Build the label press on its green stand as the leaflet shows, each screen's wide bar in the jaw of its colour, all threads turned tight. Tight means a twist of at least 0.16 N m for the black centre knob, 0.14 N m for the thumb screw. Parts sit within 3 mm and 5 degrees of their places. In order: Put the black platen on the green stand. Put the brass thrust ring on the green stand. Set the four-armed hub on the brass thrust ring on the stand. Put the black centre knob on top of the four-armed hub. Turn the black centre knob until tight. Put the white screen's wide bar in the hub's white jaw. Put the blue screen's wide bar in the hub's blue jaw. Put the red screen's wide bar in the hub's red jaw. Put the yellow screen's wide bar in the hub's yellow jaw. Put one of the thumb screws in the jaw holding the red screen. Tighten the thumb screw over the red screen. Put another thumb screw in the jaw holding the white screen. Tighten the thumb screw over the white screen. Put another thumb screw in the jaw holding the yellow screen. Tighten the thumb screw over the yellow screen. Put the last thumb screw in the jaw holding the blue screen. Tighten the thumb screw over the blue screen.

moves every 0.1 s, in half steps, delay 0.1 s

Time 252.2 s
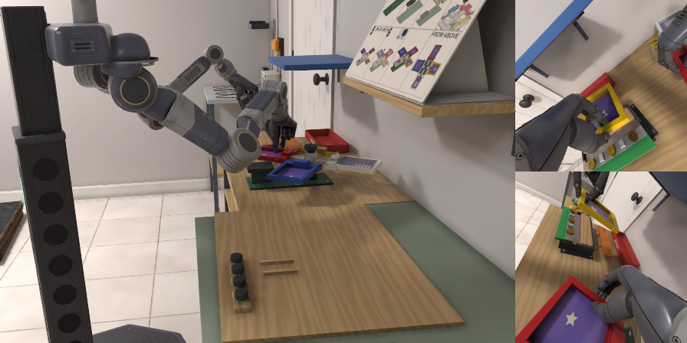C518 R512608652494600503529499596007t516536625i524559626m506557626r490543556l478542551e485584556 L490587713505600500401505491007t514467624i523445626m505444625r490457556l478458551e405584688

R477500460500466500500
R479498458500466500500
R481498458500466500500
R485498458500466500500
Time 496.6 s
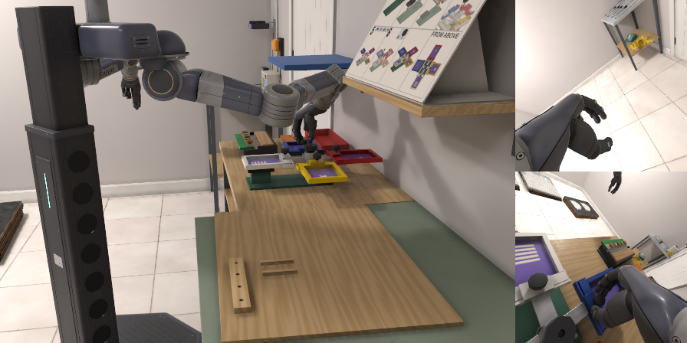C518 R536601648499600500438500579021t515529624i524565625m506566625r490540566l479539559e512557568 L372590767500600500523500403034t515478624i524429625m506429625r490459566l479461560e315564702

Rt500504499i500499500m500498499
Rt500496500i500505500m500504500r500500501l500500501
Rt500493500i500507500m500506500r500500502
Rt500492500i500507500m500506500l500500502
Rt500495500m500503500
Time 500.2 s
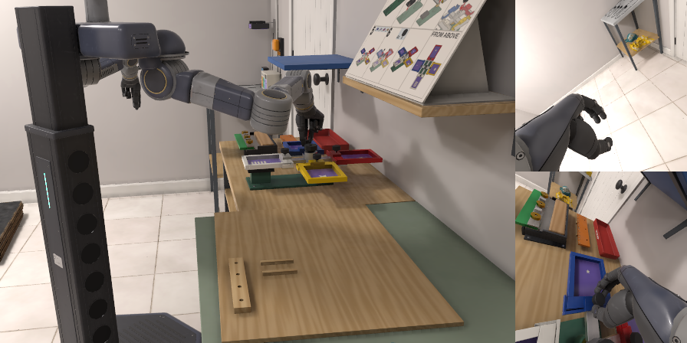C518 R536601648499600500555501583018t514530624i524564625m507564626r490542556l478541551e506558550 L372590767500600499523500403034t515478624i524429625m506429625r490459566l479461560e315564702

R498500498500594500500
R498500498500600500500e523500576
R500500498500602500500
R500500498500586500500t501507498i499496499m499495498r500501500e517500587
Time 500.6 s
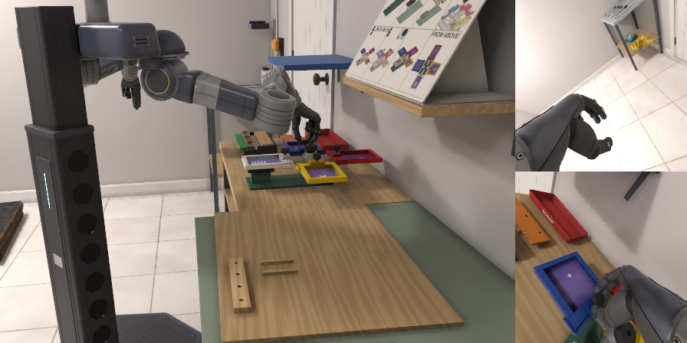C518 R536601648499600501596500527018t515530624i524564625m507563625r490542556l478541551e510559564 L372590767500600499523500403034t515478624i524429625m506429625r490459566l479461560e315564702

R500500498500550500500t500501500i500499500m500499500r500501500
R500498498498512500500t500499500i500502500m500502500r500499500
R500498496498486500500t500498500i500503500m501503500r500499500
R500500496500462500500t500497500i500504500m500504500
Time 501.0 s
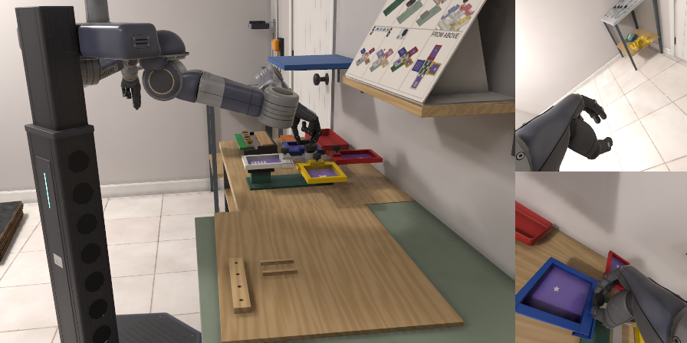C518 R536601648500600500600500499022t515528624i524565626m507565626r490542556l478541551e511559569 L372590768500600499523500403034t515478624i524429625m506429625r490459566l479461560e315564702

R500500498500434500500t500497500i500504500m500504500e490494437
R498500498500412502500t500498500i500503500m500504500r500500502l500499501
R500498496502404500500m500502500r500500504
R500498498502406500500r500499503l500498505e481496440
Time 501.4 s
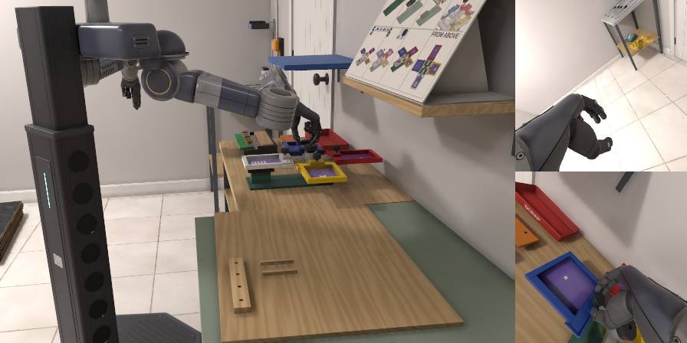C518 R536602648499600499587501549029t514525624i524569625m507569626r490542557l478541552e508558554 L372590767500600499523500403034t515478624i524429625m506429625r490459566l479461560e315564702

R500498498502410500500r500499506e489480459
R502498500502414500500
R502498500502416500500t501499501r500500504l501500502
R500498498502416500500r500500502l501500502
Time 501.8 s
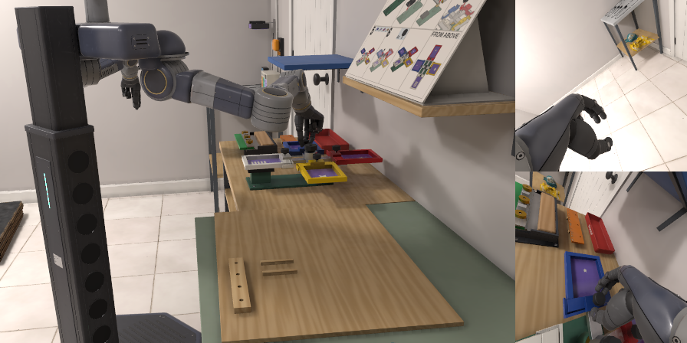C518 R536602648500600499539501592029t514525624i524569625m507570626r490540564l478539556e506557549 L372590767500600499523500403034t515478624i524429625m506429625r490459566l479461560e315564702

R500498498500412500500r500500502
R500498498500408500500t500503500i500498500m499497500l500500502e519506556
R500498500500404500500t500507500i500495500m499494500
R498498500500404500500i500495500
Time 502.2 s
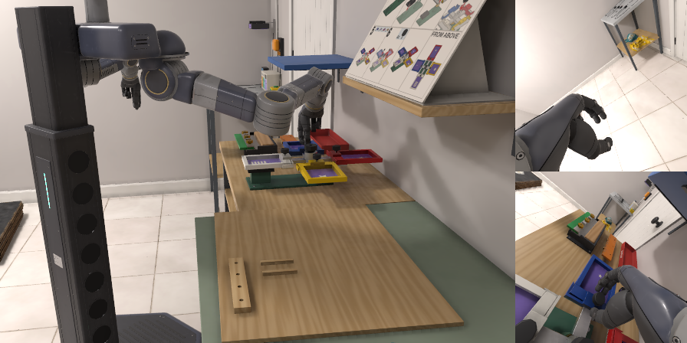C518 R536601648499600499474501596028t515526625i524568625m506568626r490540566l479539559e510559560 L372590767500600500523500403034t515478624i524429625m506429625r490459566l479461560e315565702

R498498500502432500500t500506500i500494500m500494500e516484565
R498498498502470500500t500501500i499494500m500500499
Rt499503499i499499500m500499499
Rt500508497i499497498m500496498r500500499
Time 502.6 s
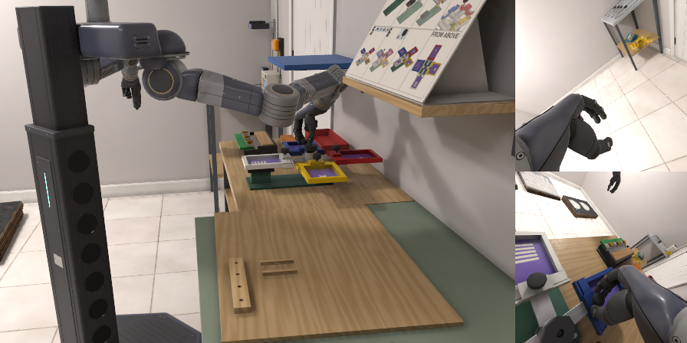C518 R536601649499600500438500578021t516528625i524564626m506564626r490540566l479539559e512557568 L372590768500600499523500403034t515478624i524429625m506429625r490459566l479461560e315564702

Rt501514496i499495498m500493498r500500497l501500498
R500500498i499494498
R500500498r500500497l501501497
Rt501513496i499494498r500500497
Ri499493498l500500498
Rr500500497l500500498
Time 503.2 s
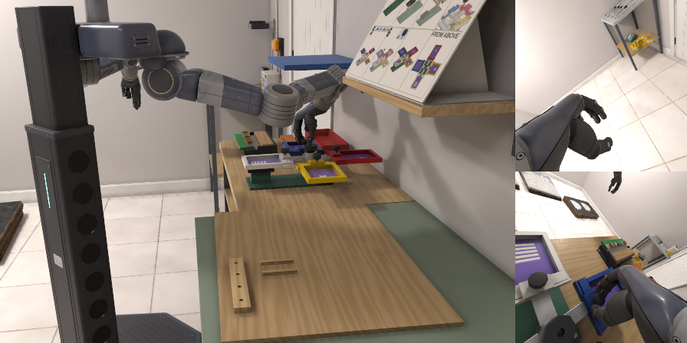C518 R536601648500600500438500578018t515530624i524564625m506564625r490540561l479540555e512557568 L372590767500600499523500403034t515478624i524429625m506429625r490459566l479461560e315564702

R500500498t501513496l500500498
Rt501514496m500493497r500500497l500501498
R500500498500514500500l500501498
R500502496498550500500r500501498l500501498
R500500496500584500500e481512426
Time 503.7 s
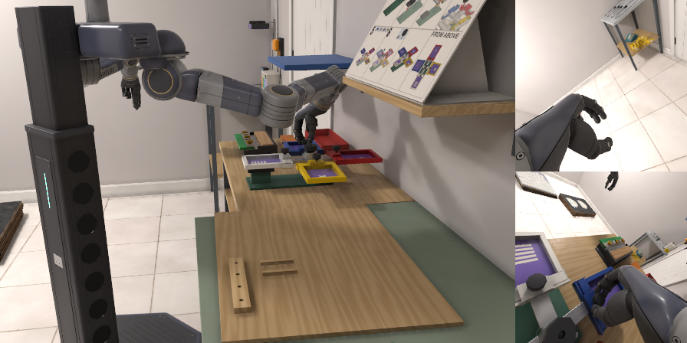C518 R536601648499600499452500588018t515530624i524564625m506564625r490541558l479541552e510558564 L372590768500600499523499403034t515478624i524429625m506429625r490459566l479461560e315564702

R500500496500596500500
R500500496500596500500t502514496r499501499l500501499
R498500496500590500500
R498500496500586498500e489506477
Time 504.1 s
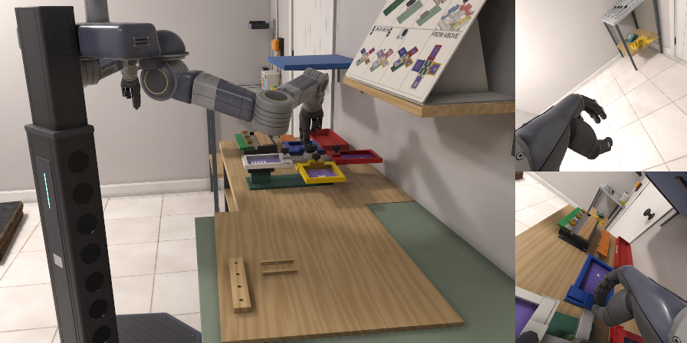C518 R536601648499600499519501598018t515531624i524564625m506564625r490542556l478542551e507558550 L372590767500600499523500403034t515478624i524429625m506429625r490459566l479461560e315564702

R498500496500586498500t503514496r500502499e494518497
R500500496500586500500
R500500498500590500500
R500500498500596500500
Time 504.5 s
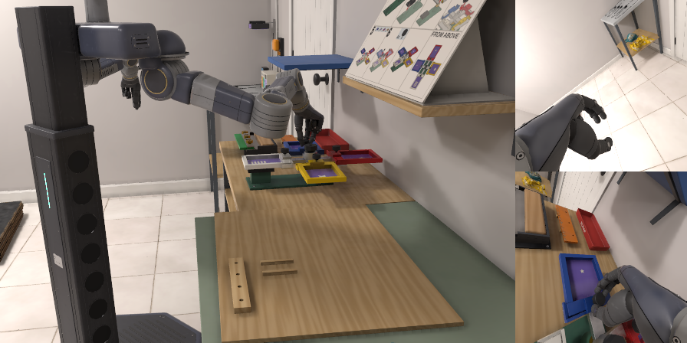C518 R536601648499600500574501567018t516531624i524564625m506564625r490543556l478542551e507560552 L372590767500600500523500403034t515478624i524429625m506429625r490459566l479461560e315564702

R500500498500600500500e523500572
R500500498500600500500
R500500498500582498500t501507498i499496499m500496499
R500500498500546500500t500501500i500499500m500499500
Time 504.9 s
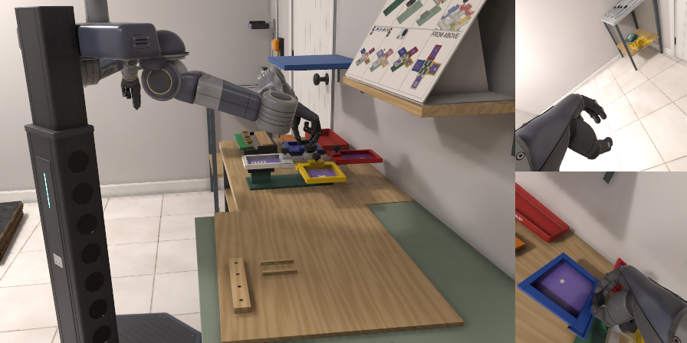C518 R536601648500600501600500504019t516530624i524564625m506564625r490543556l478542551e510561568 L372590768500600499523499403034t515478624i524429625m506429625r490459566l479461560e315564702

R500500496500510500500t500499500i500502500m500502500e503494512
R500500496500484500500t500498500i500503500m500503500e500492486
R500500496500460500500t500497500i500504500m500504500
R500500498500430502500t500497500i500504500m500504500
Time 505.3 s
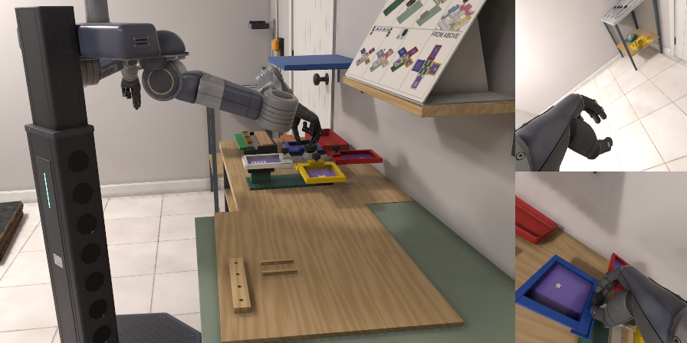C518 R536602648500600501599500512024t516527625i524567625m506567625r490543556l478542551e510561566 L372590767500600499523500403034t515478624i524429625m506429625r490459566l479461560e315564702

R500500498500412502500t500497500m500502500r500499502l500499501e483496426
R500498496500406500500i500501500m500501500r500498504l501498503
R500498496502406498500r500496505l501498506
R500498498502410500500t499499500r500498506l500500504e489484461
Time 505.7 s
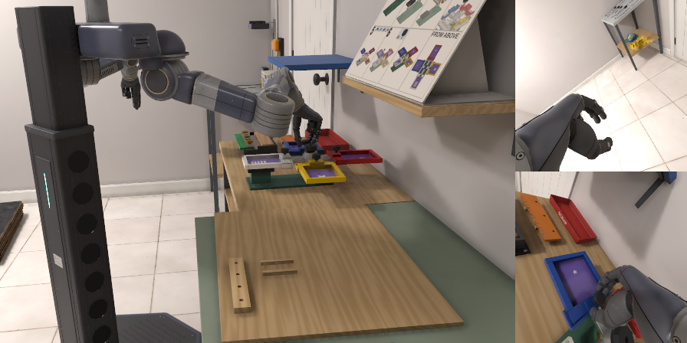C518 R536602648499600499570501572029t516525625i524570626m506569625r490541559l479540554e506560552 L372590767500600500523500403034t515478624i524429625m506429625r490459566l479461560e315564702

R500498500502416500500r500500504l500499503
R502496500502418500500r500501503l500500502
R502498498502416500500r500500502
R500498498500412500500r500500502l500500502
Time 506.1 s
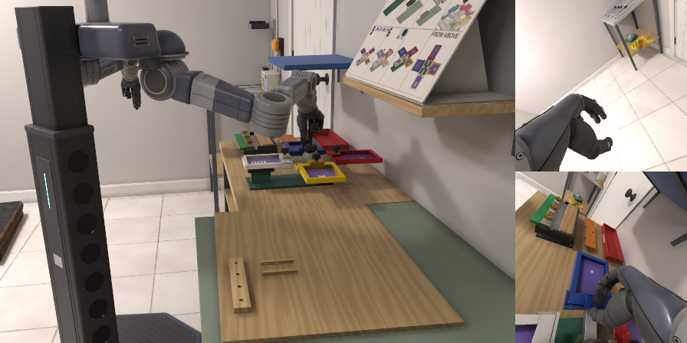C518 R536602648500600499515501599030t515524625i524569626m506569625r490541564l478540558e506560551 L372590767500600499523500403034t515478624i524429625m506429625r490459566l479461560e315564702

R498500500500406500500t500503500i500497500m500498500r500500502l501499502e521500560
R498498500500404500500t500506500i500494500m500495500
R500498500502406500500
R498498500502436500500t500505500i500494500m499500500
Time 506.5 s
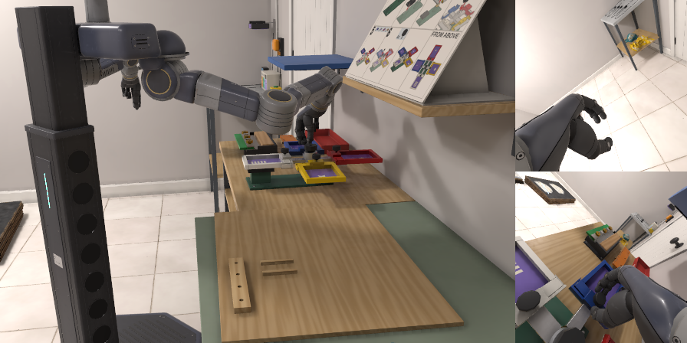C518 R536602648499600499448500585022t515529625i524565626m506566625r490540566l479539560e511559565 L372590767500600499523500403034t515478624i524429625m506429625r490459566l479461560e315564702

R498498498500474500500t500500499i500499500m500499500
Rt500506498i499498499m500498499r500500499
Rt500510497i499496498m500495498r500500497l500500498
R500500498500504500500t501509498m500496499
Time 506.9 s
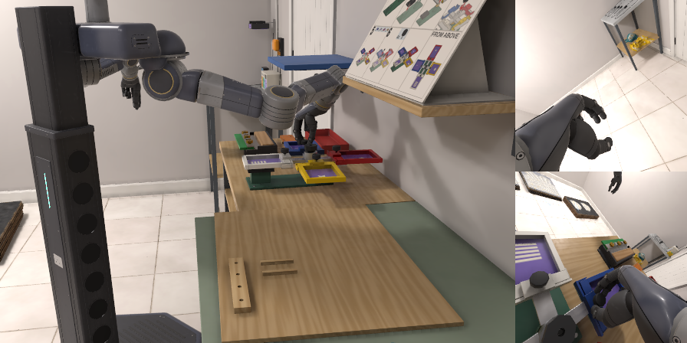C518 R536602648499600500438500578020t515530624i524564625m506565625r490540565l479539559e511558569 L372590767500600500523500403034t515478624i524429625m506429625r490459566l479461560e315564702

R500500498500534498500m500496499r500500497l501500497e494502466
R500500498500572498500r500500497
R500498498500592500500t501509498l501501497e479510424
R500498498502596500500t501511497i499496499m500495498r500500497
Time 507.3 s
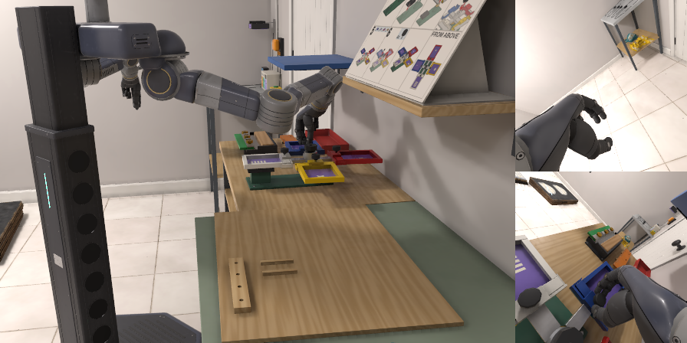C518 R536602648500600499478501597019t515530624i524563625m506565625r490540561l479539556e508560557 L372590767500600499523500403034t515478624i524429625m506429625r490459566l479461560e315564702

R498500498502594500500t502512497i499495499m500494498r500500497l500500498e486486449
R498500498502588500500i499494499l500500498e488498471
R498500498500586500500r500501497l500500498e489526493
R498500498500588500500m500493497l500501498
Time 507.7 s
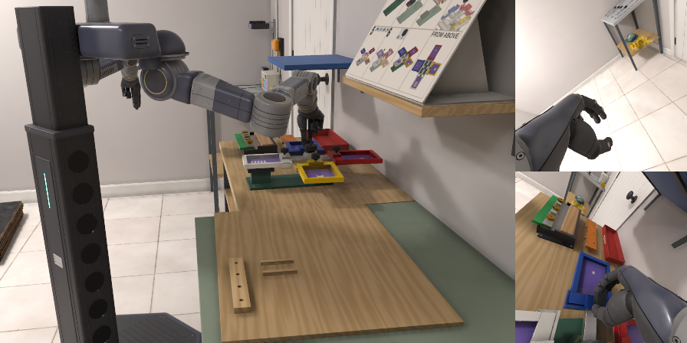C518 R536602648500600500543500590019t515531624i524563626m506566625r491540558l479540553e505561550 L372590767500600499523500403034t515478624i524429625m506429625r490459566l479461560e315564702

R500500498500590500500i499494498
R500500498500592500500
R500500498500598500500r499501499l500501499e522500566
R502498498500600500500
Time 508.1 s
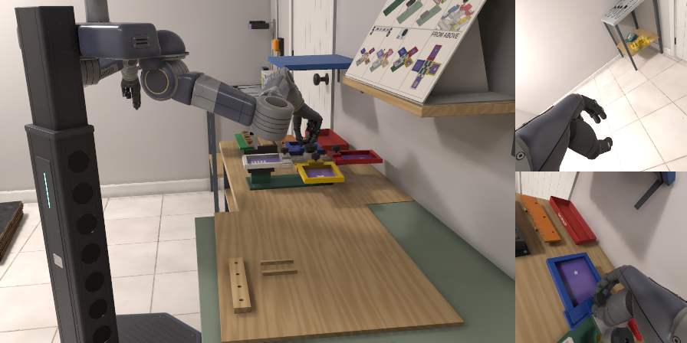C518 R536602649500600500591500542018t515531624i524564625m507565625r490541557l479541552e508562558 L372590767500600499523500403034t515478624i524429625m506429625r490459566l479461560e315564702

R502498498500592500500t501508498i499496499m499495499e518498584
R500498498500558500500t500502500i500499500m500499500r501500500
R500498496t500499500i500501500m500501500r501499501l500499501
R499500494500490500500t500498500i500502500m500502500
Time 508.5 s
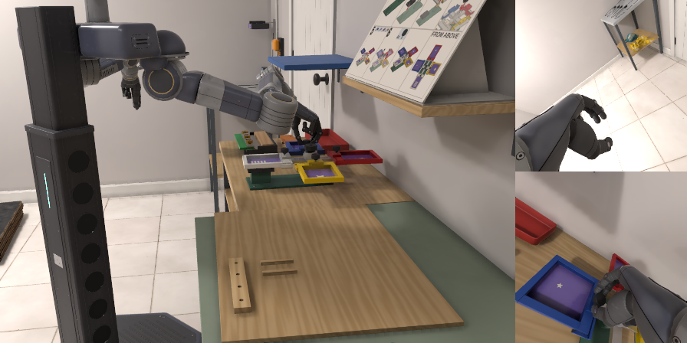C518 R536602649500600500600500500021t515530624i525564626m507566625r491542556l478541551e510562570 L372590768500600499523499403034t515478624i524429625m506429625r490459566l479461560e315564702

R499500494500468500500t500497500i500504500m500504500
R497500494500440502500t500497500m500504500
R498500496500416502500i500503500m500501500e485494427
R500498498500406500500
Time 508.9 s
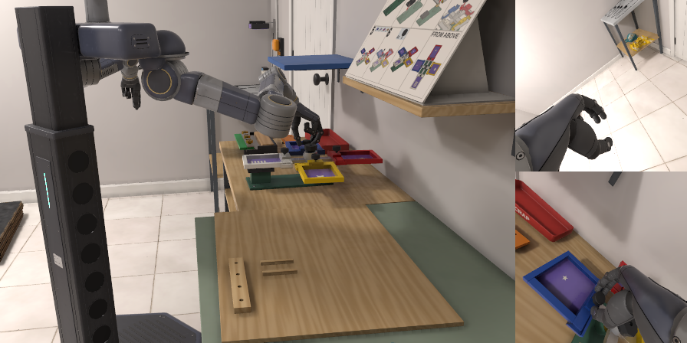C518 R536602648499600500592501540028t515526624i525569626m507570625r491541557l478540552e508562559 L372590767500600499523500403034t515478624i524429625m506429625r490459566l479461560e315564702

R500498498502406500500
R500498498502408500500t500499500r499500503l501499502e487490457
R500498498502412500500i499500500r499499504l501498503e495482476
R502498500502414500500t500499500
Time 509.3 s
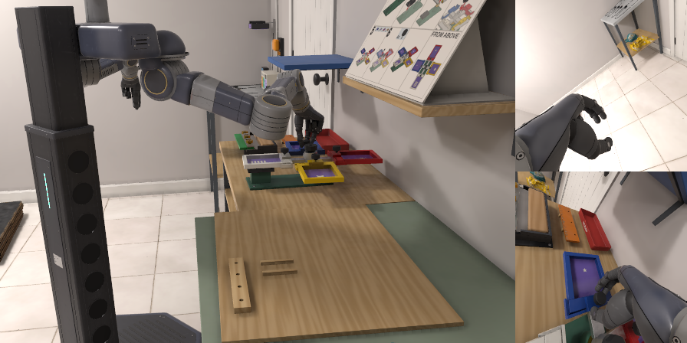C518 R536602648499600499546501589029t515526624i524569626m506569625r490540560l479539554e506560550 L372590767500600500523500403034t515478624i524429625m506429625r490459566l479461560e315564702

R502498500502414500500t500499500l500500502
R500500498502410500500r500500503l500500502
R500498498500406500500t500502500i500498500m500498500r500500505l500500505
R498498500500406500500t500505500i500494500m500495500e525488572
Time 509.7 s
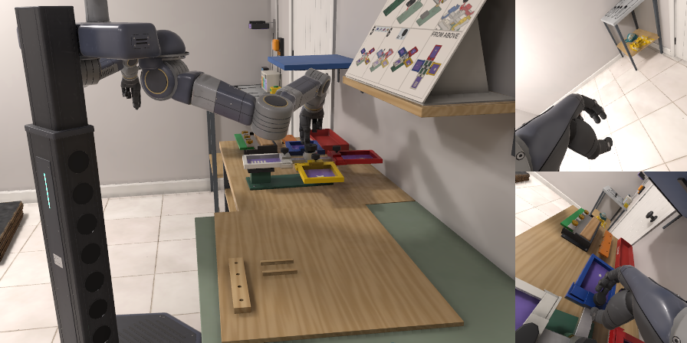C518 R537602648499600499481501598029t515525624i524569626m506569625r490540563l478538557e508561557 L372590767500600500523500403034t515478624i524429625m506429625r490459566l479461560e315564702

R498498500500406500500m500495500
R498498500502432500500t500504500i500494500m500499500
Rt500501500i500494500
Rt499500500i500494500m500502500
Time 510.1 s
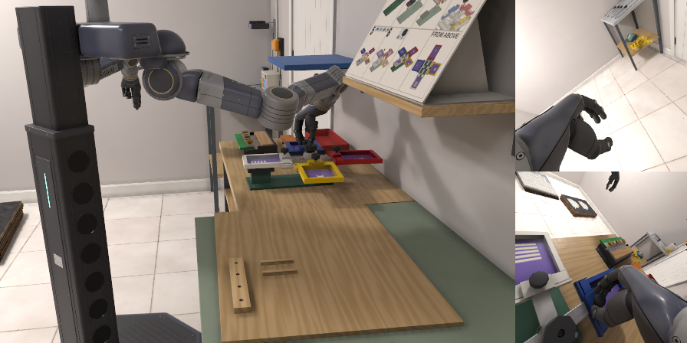C518 R536602648499600500438500579021t516528625i524563626m506566626r490540566l478539560e511559569 L372590768500600499523500403034t515478624i524429625m506429625r490459566l479461560e315564702

R500498496500500500500t500505499i500498499m500496499l500501499
Rt500510497i499497498m500494498r500501498l501501498
Rt501508498i499498499m500495499r500500497l501500497
R500500500500530498500t501508498i499497499r500500497l501500497e497500472
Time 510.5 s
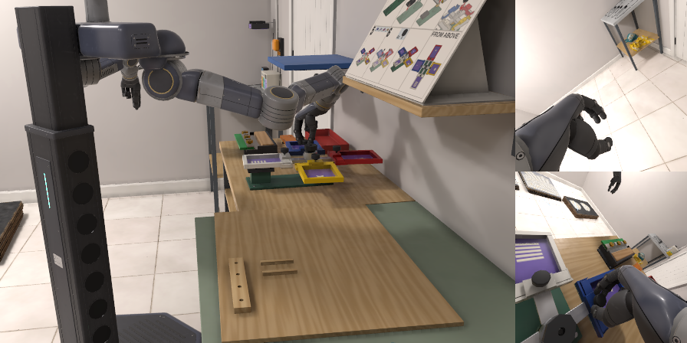C518 R536602648499600500438500579019t516529624i524562625m507565625r490540564l479539558e511559569 L372590767500600499523500403034t515478624i524429625m506429625r490459566l479461560e315564702

R500500500500570498500t501509498i499496499r500500497
R498500498500592500500m500496498r500500497l501500498
R498500498500598500500t501510497m499495498r500500497l501500498
R500500498500596500500t502511497i499495498m499493497r500500497l500500498e486488447
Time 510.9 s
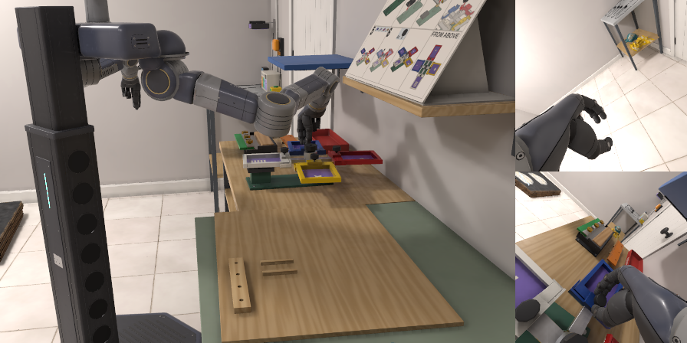C518 R537602649500600499494501600018t515530624i524561626m506565625r490540561l479539555e507561555 L372590767500600499523500403034t515478624i524429625m506429625r490459566l479461560e315564702

R500500500502592500500t502512497l500500498e486506469
R500500500500590500500t502511497i499494498r500501497l500500498e489526493
R500500498500590500500l500501498
R500500498500592500500
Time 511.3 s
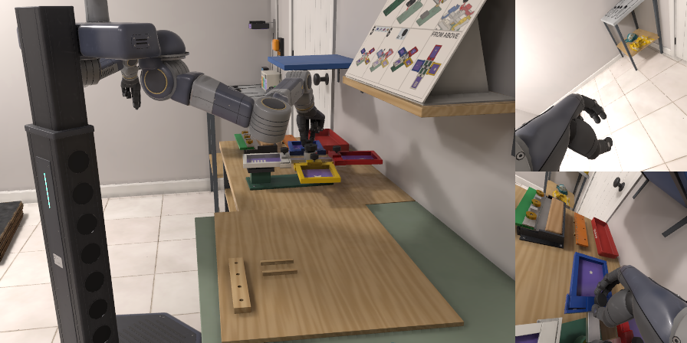C518 R537602649499600500558501581018t515531624i524561625m506565625r490541558l479540552e505563551 L372590767500600499523500403034t515478624i524429625m506429625r490459566l479461560e315564702

R500500498500594500500
R502500498500598500500r499501499l500501499
R502500496498600500500e522498584
R502498496498586500500t501507498i499496499m500495499r500501500
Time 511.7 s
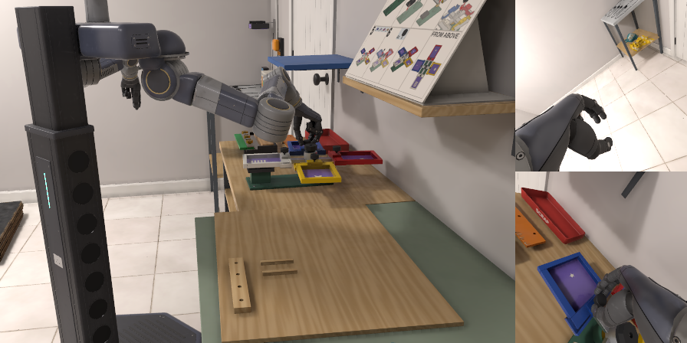C518 R537602649499600501597501523018t516531624i524562625m506565625r490541557l478541551e509564564 L372590767500600499523500403034t515478624i524429625m506429625r490459566l479461560e315564702

R500498496500550498500t500501500i500499500m500499500r501499501l500499501
R499498494500512500500t499499500i500501500m500502500
R497500492500486500500t499498500i500503500m500503500
R497500492500462500500t499497500i500504500m500504500
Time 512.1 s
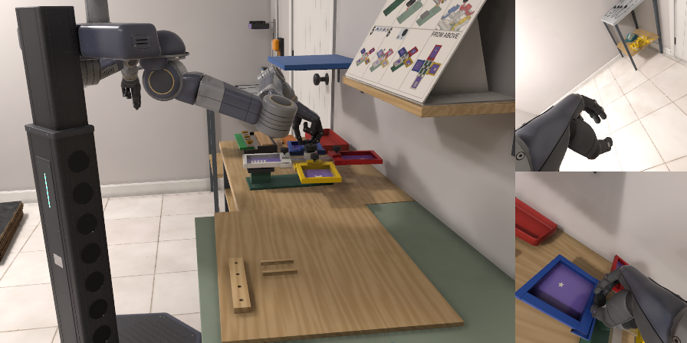C518 R537602649500600501600500506022t516529624i524564626m506567625r491540557l478540552e509564569 L372590767500600499523499403034t515478624i524429625m506429625r490459566l479461560e315564702

R499500494500434500500t500497500e490492437
R500500496498414502500t500497500i499502500m500501500
R498500496500404500500
R500498498502404500500
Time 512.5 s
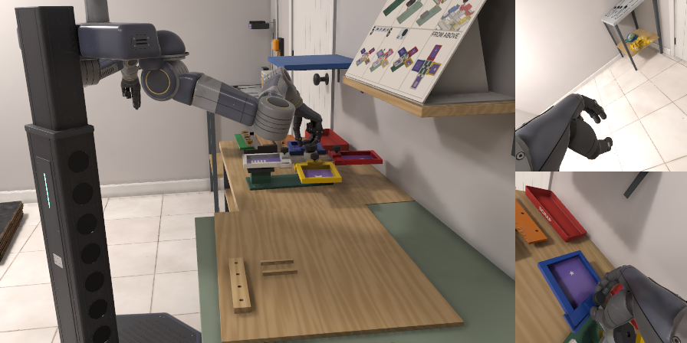C518 R537602648499600499581501559028t516526624i523568626m506570626r491540558l478540552e507564555 L372590767500600500523500403034t515478624i524429625m506429625r490459566l479461560e315564702

R500498498502406500500i500499499
R500496500502408500500e498484482
R502496500502412500500
R502496500502414500500i500499500
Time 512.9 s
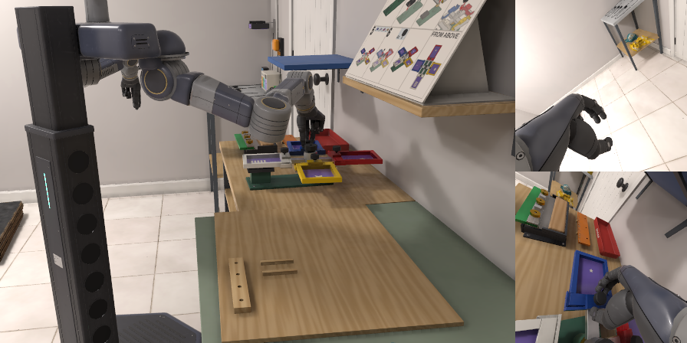C518 R537602648500600498526502597028t515525624i523568625m506569626r491540558l478540552e506562551 L372590767500600500523500403034t515478624i524429625m506429625r490459566l479461560e315564702

R500498500502410502500
R500498500502408502500t500504500i500497500m500495500r499500509l501499507e521492558
R500498500502406500500i500496500
R500498498502412500500t499504500i500496500m500494500
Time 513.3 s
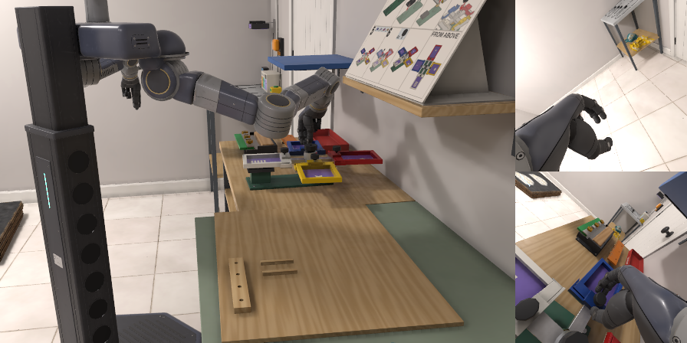C518 R537602648499600499460500591023t516528624i523566625m506566626r490540564l479539558e510561563 L372590767500600499523500403034t515478624i524429625m506429625r490459566l479461560e315564702

R498498498502444500500t499504500i500501500m500500499l500500502
Rt499500500i500499500m500499499
Rt500506498i500497499m500497499r500500499l500500499
Rt501510497i499494499m500494498r500500497l501500497
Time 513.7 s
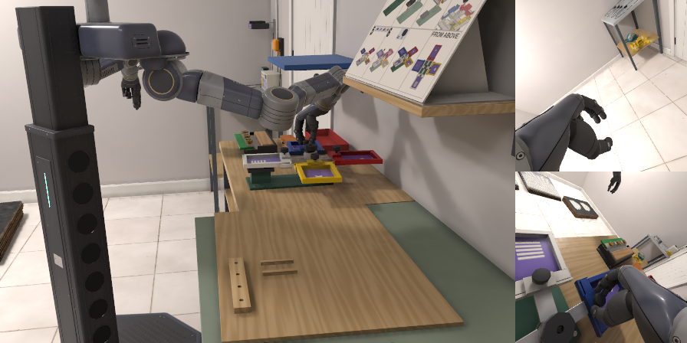C518 R537602648499600500438499579021t515529624i524564625m506565625r490540566l479539559e511559569 L372590767500600500523500403034t515478624i524429625m506429625r490459566l479461560e315564702

R500500498500506498500t501512496i499494498m500493497
R500500498498540498500t501511497r500500497l501501497e493504463
R500500498498578500500t501509498i500496499m500494498r500500497
R498498496500594500500t501508498i500497499m500495499l500500498
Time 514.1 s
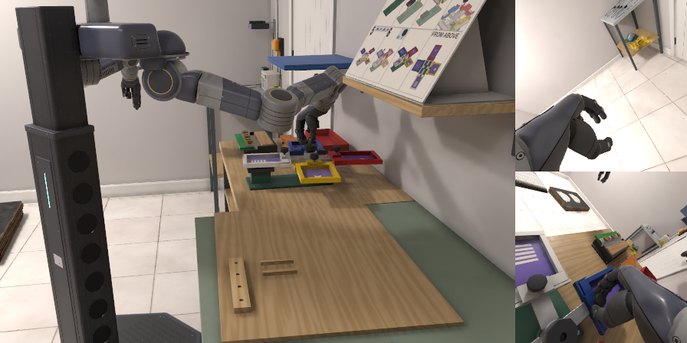C518 R537602648500600499464501593019t515530624i524563625m506564625r490540562l479540556e509561562 L372590768500600499523499403034t515478624i524429625m506429625r490459566l479461560e315565702

R498498496502596500500t501509498m500494499r500500497l500500498e478506434
R498500498502594500500t502510498i499496499m500493498l500500498
R498500498502590500500t502511497i499495499m500492497r500501497l500501498e485516476
R500500498500588500500r500501497l500501498e487532495
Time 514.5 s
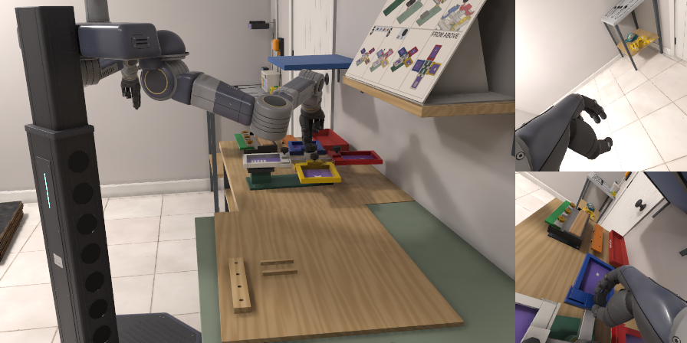C518 R537602648499600500531501595019t515531624i524563625m506565626r490540559l479540553e505563551 L372590767500600500523500403034t515478624i524429625m506429625r490459566l479461560e315564702

R500500498500590500500
R500500498500592500500r500501498l500501499
R500500498500594500500
R500500498500596500500e520500568
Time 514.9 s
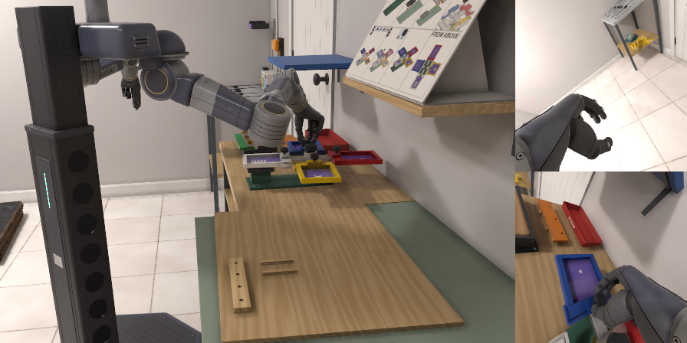C518 R537602649499600500584501554018t516531624i524563625m506565625r490542557l478541552e506566557 L372590767500600499523500403034t515478624i524429625m506429625r490459566l479461560e315564702

R500500498500598500500t501510497r500501499l500501499
R502498498500574498500t501505499i499497499m500496499
R500498498500536500500t499500500i500501500m500501500r500499500l500499500
R500498496500504500500t500499500i500502500m500502500r500499501l500499501
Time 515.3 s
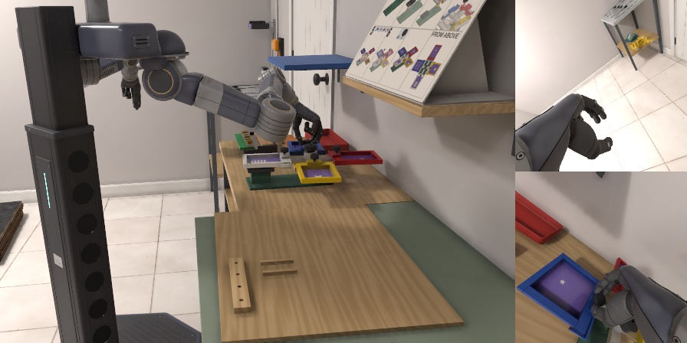C518 R537602649500600501600500505020t515529624i524564625m506565626r490542556l478542551e509567569 L372590768500600499523499403034t515478624i524429625m506429625r490459566l479461560e315564702

R497500494500480500500t500498500i500503500m500503500e500492482
R499500494500450500500t500497500i500504500m500504500
R500500496498416502500m500503500
R500500496500400500500t500498500i500502500e483490426
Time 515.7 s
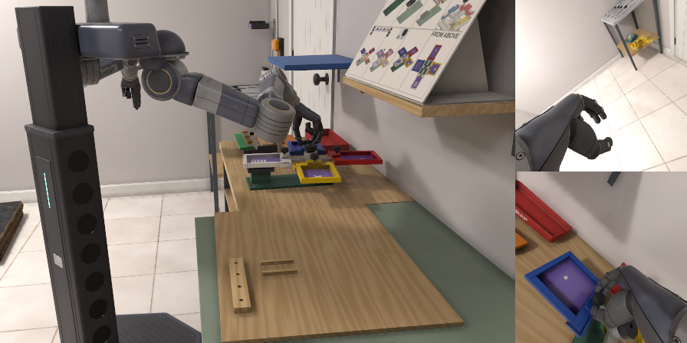C518 R537602648499600499592501540027t515527624i524568625m506569625r490541557l478541552e507566560 L372590767500600499523500403034t515478624i524429625m506429625r490459566l479461560e315564702

R500498498502400500500t500498500r500500503l501498503e486480435
R500496498502406500500r500499503
R500496500502410500500r499501505l501499505
R502498500502410500500t500499500r500499505
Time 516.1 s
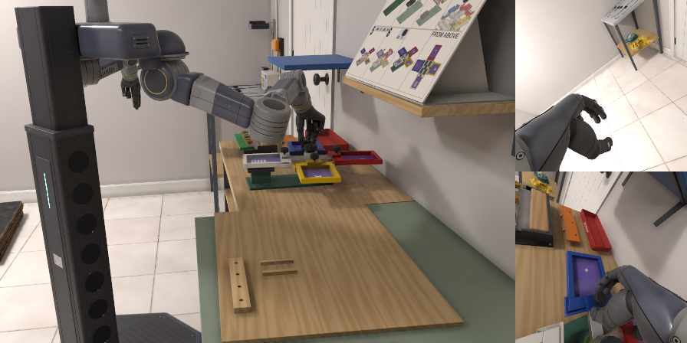C518 R537602648499600499543501590029t515525624i524569625m506570625r490541560l479539555e505563551 L372590767500600500523500403034t515478624i524429625m506429625r490459566l479461560e315564702

R502498500502408500500l500500503
R500498498502406500500r500499503e517496542
R500500498500402500500t500504500i500495500m500495500r500500502l500500502
R500498500500394500500
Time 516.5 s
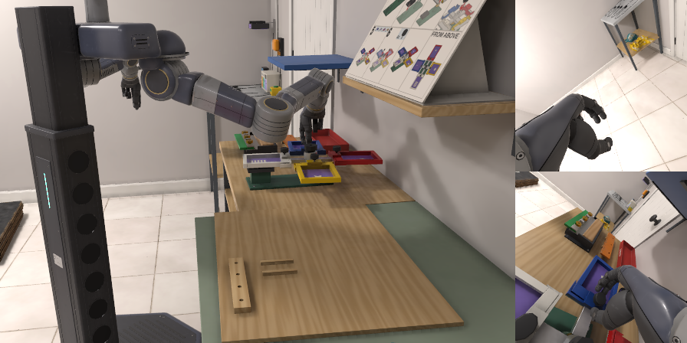C518 R538602648500600499475501597028t515525624i524568625m506569625r490540565l478539558e508563559 L372590767500600500523500403034t515478624i524429625m506429625r490459566l479461560e315564702

R498498500502410500500t500504500i500495500m500495500r500500501
R498498498502454500500t500504500i499500500m500500499e514480545
R498498496500488500500t500501500i499499500m500499500
Rt500506499i499497499m500497499r500500499l501500499
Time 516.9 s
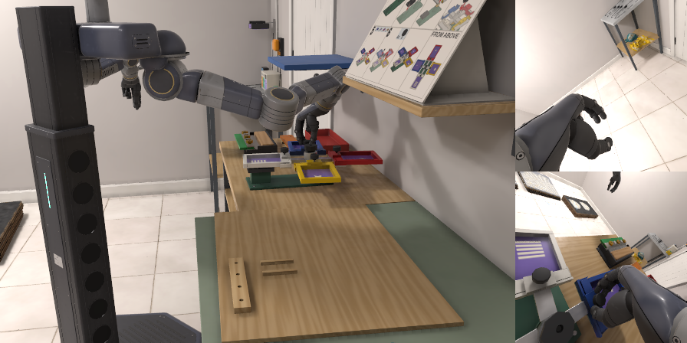C518 R537602648499600500438500579022t515528625i523565625m506566625r490540566l478539559e511559569 L372590768500600499523500403034t515478624i524429625m506429625r490459566l479461560e315564702

Rt501510497i499494498m500494498r500500497l501500497
Rt501511496i499494498m500493497
R500500498500518498500t502517494i499492497m499490496r500500497
R500500498500556498500t502523492i499489497m499488495r500500497l500500498
